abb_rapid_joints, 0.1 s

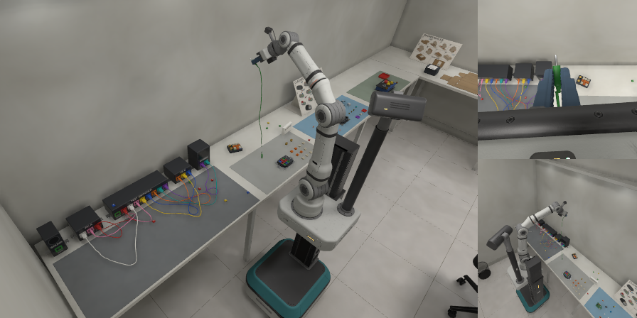R joints 105 -1 68 16 68 -20, -18 -507 786, 6 -74 -67, -100 -9 0, 9. Torso joints 584. Base. Camera 1091 421 1419, -56 -50 -66, -70 71 6
MoveAbsJ [105.0,-1.3,67.9,15.9,67.7,-19.9], vmax, fine, tool0;
g_MoveTo 8.7;
Set_torso [583.9];
Set_base [0.0,0.0,0.0];

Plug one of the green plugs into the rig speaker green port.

MoveAbsJ [105.0,-1.3,67.9,15.8,67.7,-19.9], vmax, fine, tool0;
g_MoveTo 0.4;
Set_base [53.3,0.0,0.0];
